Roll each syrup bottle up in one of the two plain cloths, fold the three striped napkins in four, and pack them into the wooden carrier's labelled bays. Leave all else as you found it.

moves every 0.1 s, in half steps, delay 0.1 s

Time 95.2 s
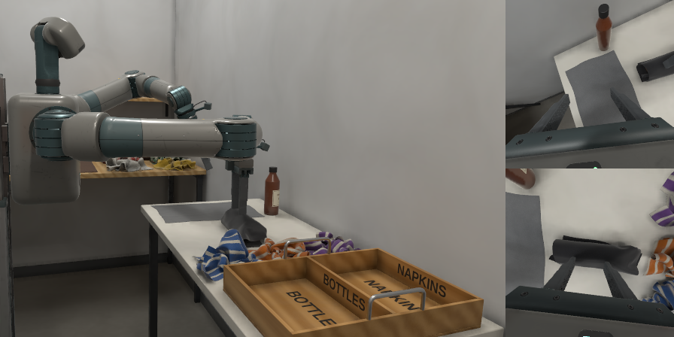C509 R496597628500600499530500405070e493531543 L466572697539591516515511402100e385500750

hold
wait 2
R499502498
R499504498
R499506498
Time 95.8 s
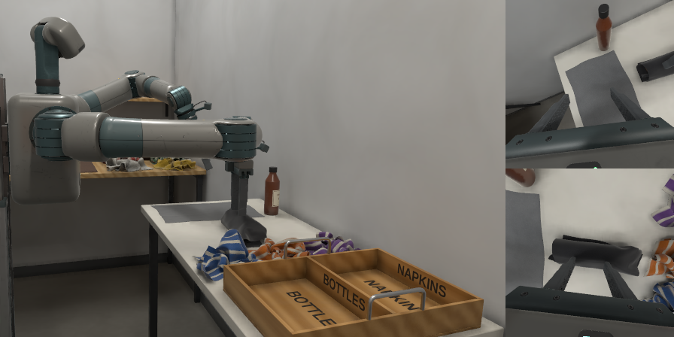C509 R496598628500600499531500405070e493532543 L466572697539591516515511402100e385500750

R498508499
R500508500
R500508500
R506506502
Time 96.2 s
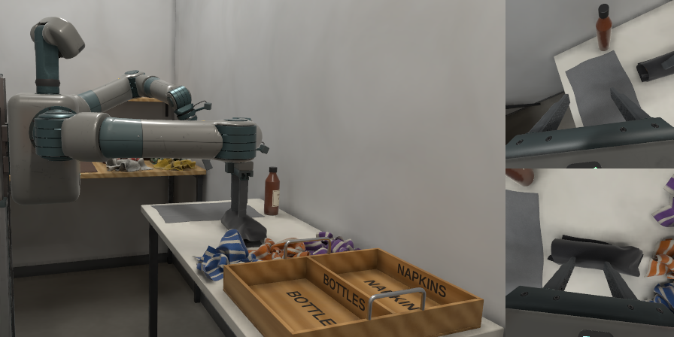C509 R496599628500600499531500405070e493532543 L466572697539591516515511402100e385500750

R512504503
R517502505
R521504506
R523504506
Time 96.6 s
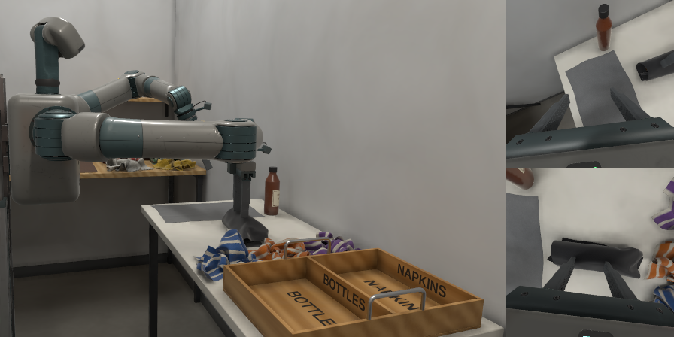C509 R499599629500600500531500405070e493533544 L466572697539591516515511402100e385500750

R525506507
R525506507
R527506507
R527506507
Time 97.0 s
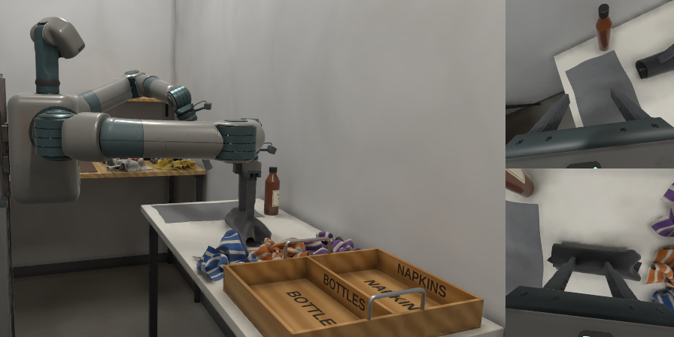C509 R503599630500600500531500405070e493533546 L466572697539591516515511402100e385500750

R529506508
R529506508
R530508506
R530508506
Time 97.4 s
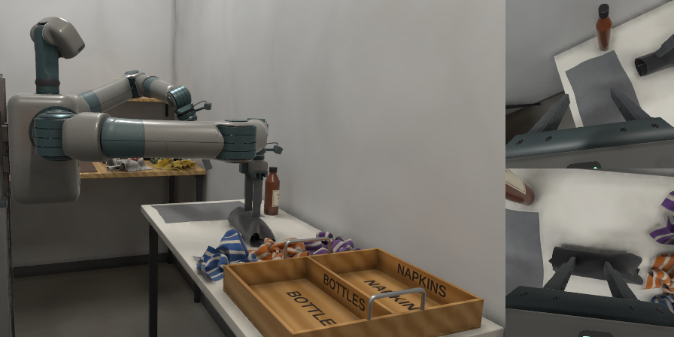C509 R508599632500600500531500405070e493533548 L466572697539591516515511402100e385500750

R528510505
R525510507
R525512507
R524510504
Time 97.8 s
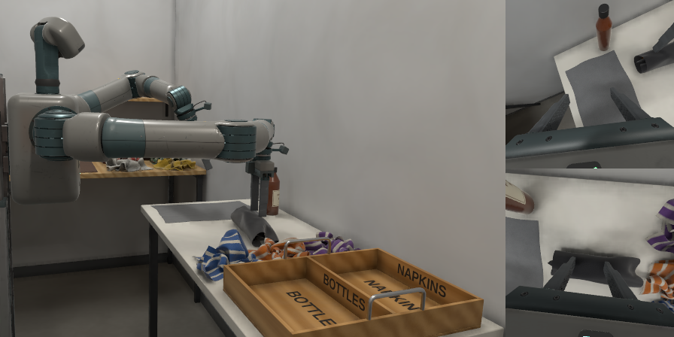C509 R513600633500600500531500405070e493533550 L466572697539591516515511402100e385500750

R522510504
R518510503
R514510504
R508508502
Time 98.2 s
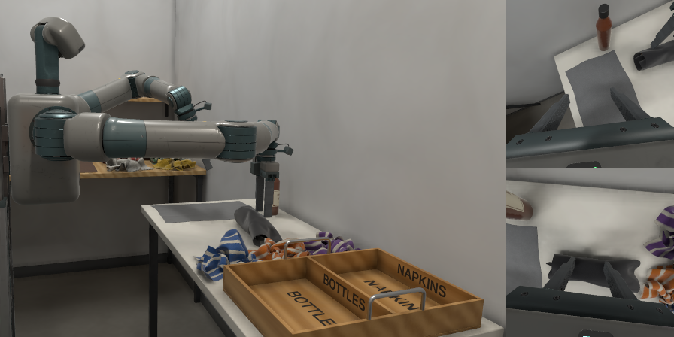C509 R517601634500600499531499405070e493533553 L466572697539591516515511402100e385500750

hold
hold
R498504499
hold
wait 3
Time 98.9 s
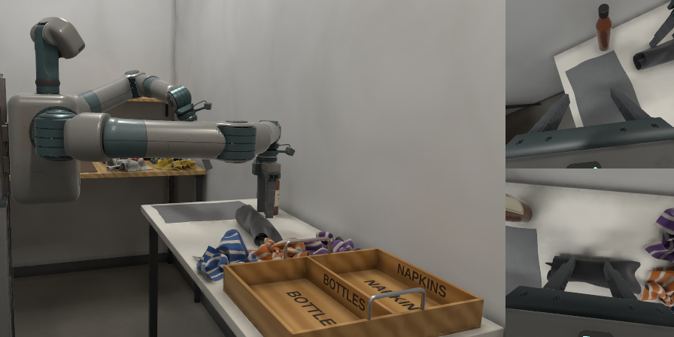C509 R518601634500600499531499405070e493534554 L466572697539591516515511402100e385500750

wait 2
R498492499500500500503
R498480499500500500505
R498468499
R498464499
R500472500502502501500
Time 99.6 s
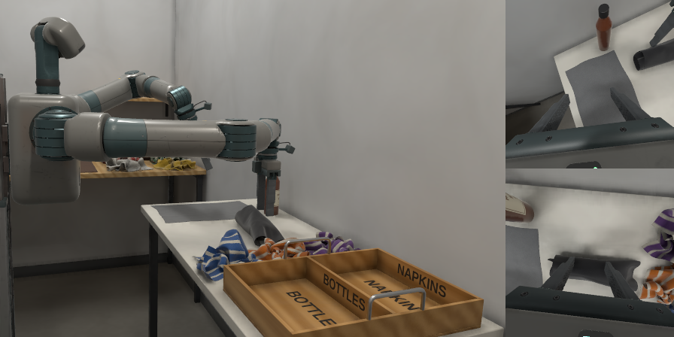C509 R517598634500600499531499405075e493532554 L466572697539591516515511402100e385500750

R500482500502504501503
R499492498502510501500
R495494497501514498500
R492496498502522499500
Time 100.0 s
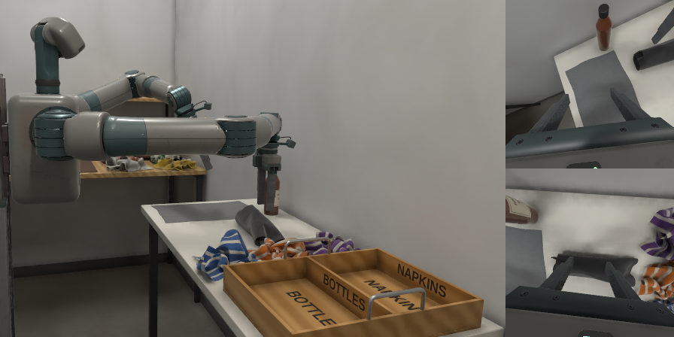C509 R518594634500600500527500404078e493530553 L466572697539591516515511402100e385500750

R490496497502528499503
R490498497504534499500
R490498497505538497500
R488500497505542497500
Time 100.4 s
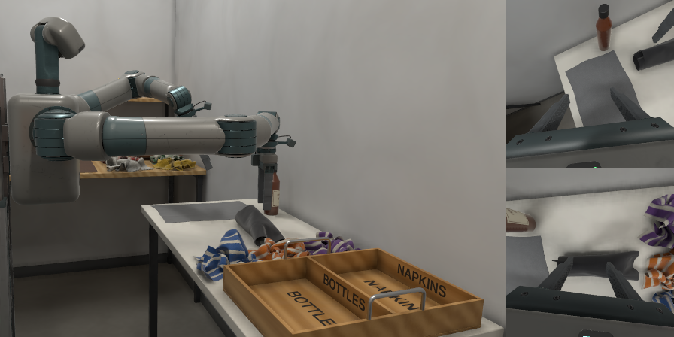C509 R516594634501600502511502401081e493530551 L466572697539591516515511402100e385500750

R488500497505544497503
R488500497505546497500
R488498497505546497500
R486498496505546497500
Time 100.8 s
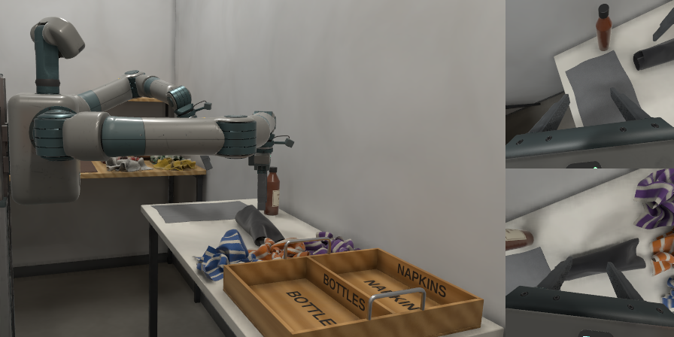C509 R515593634503600504488504401084e493530549 L466572697539591516515511402100e385500750

R486498496505544497500
R488500497505542497500
R490500497505542497503
R488502497504540499500
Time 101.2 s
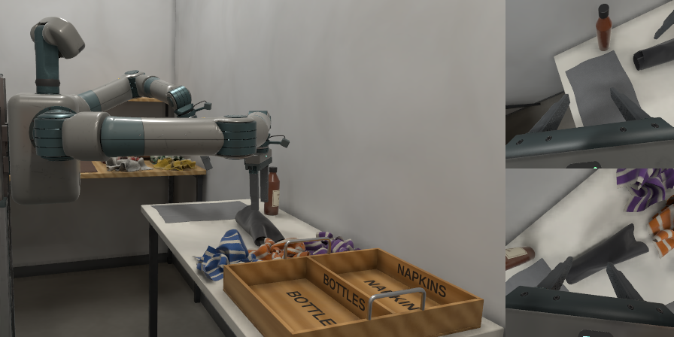C509 R513593633506600505462507408084e493530547 L466572697539591516515511402100e385500750

R488502497504542499500
R489504495505542497500
R489504495505544497503
R489506495505544497500
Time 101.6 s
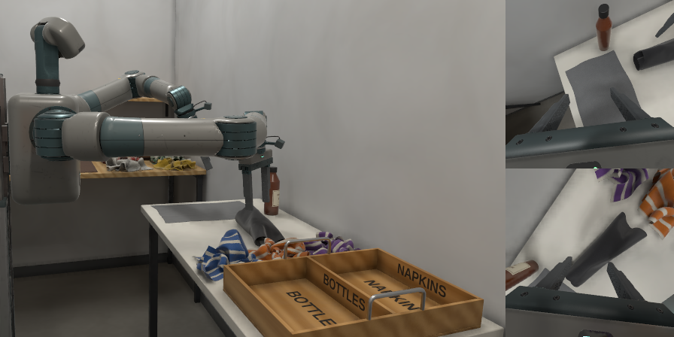C509 R511593633509599506438511422090e493531545 L466572697539591516515511402100e385500750

R488506497507546498500
R488508497505546497500e500500494
R489508495505544497500e500500494
R489506495505542497500e500498500
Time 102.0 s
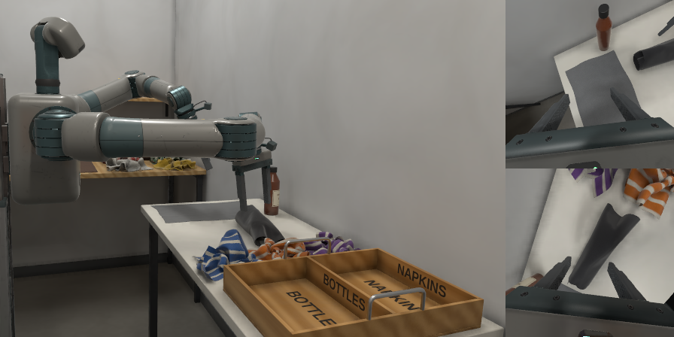C509 R510595632512599506420514442090e493531544 L467572697539591516515511402100e385500750

R491506496505540497503
R493506496505536497500
R493506496502530499500
R492506498502524499500
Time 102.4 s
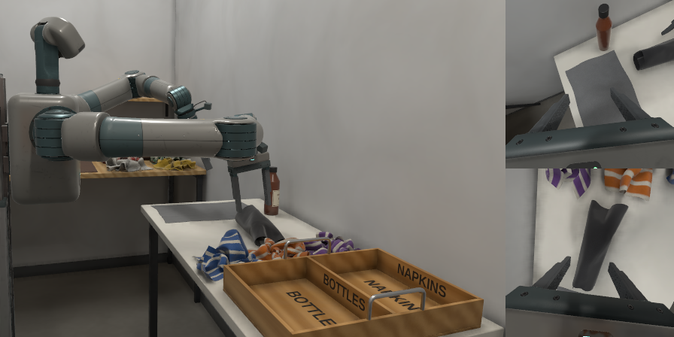C509 R509595632515599506410516460093e493531543 L466572697539591516515511402100e385500750

R494504498502518499500
R496504499502512499500
hold
R498500499500502500500
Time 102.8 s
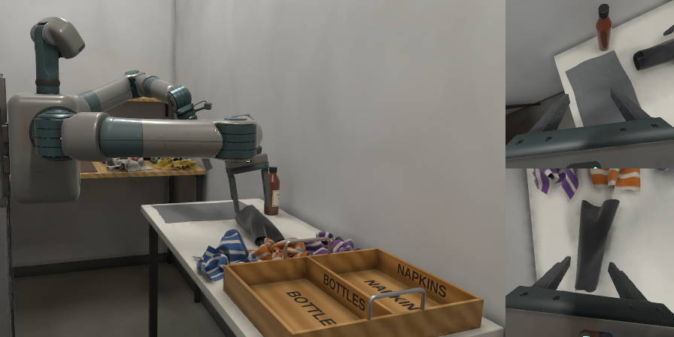C509 R508596632517598505406517471093e493532543 L466572697539591516515511402100e385500750

hold
R498500499
hold
R499506498
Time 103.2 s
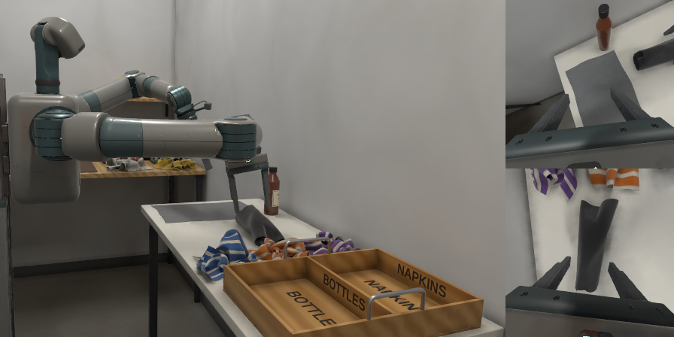C509 R508596632517598505406517472093e493532543 L466572697539591516515511402100e385500750

R501512498
R502522499
R506530500
R506538500
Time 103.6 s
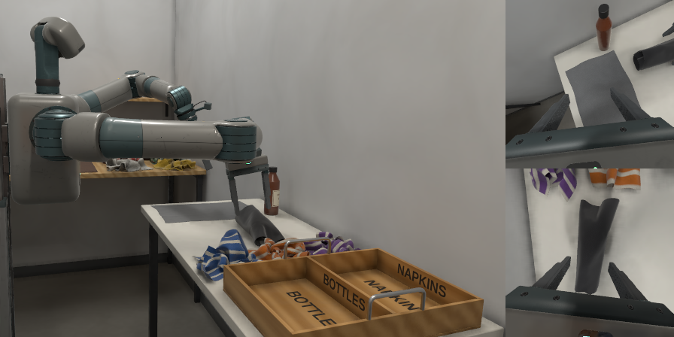C509 R508598632517598505406517472093e493532543 L466572697539591516515511402100e385500750

R508542500
R508544500500500500497
R506542500500498500497
R504536499
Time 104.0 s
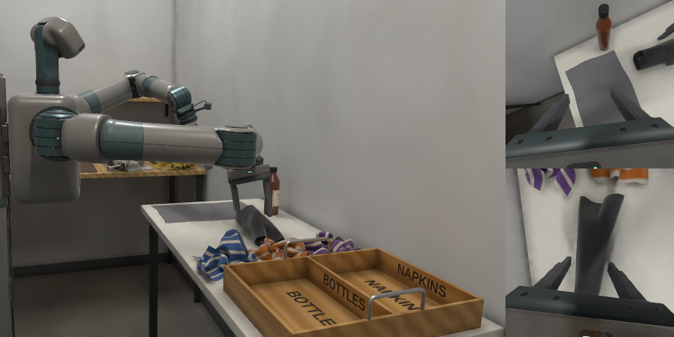C509 R510606632516599505406517472090e493537544 L466572697539591516515511402100e385500750

R504530499
R504520499
hold
hold
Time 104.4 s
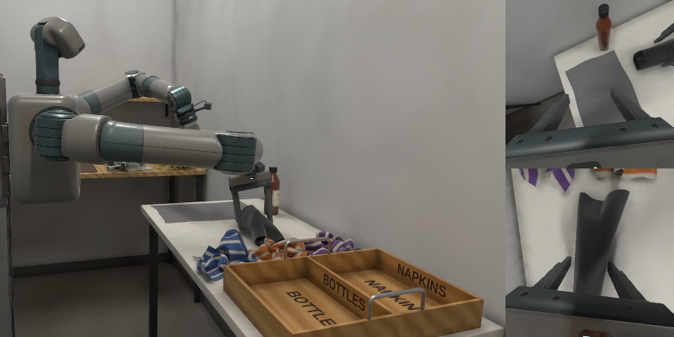C509 R511610632516599505406517471090e493540544 L466572697539591516515511402100e385500750

hold
R498500499500500500482
hold
hold
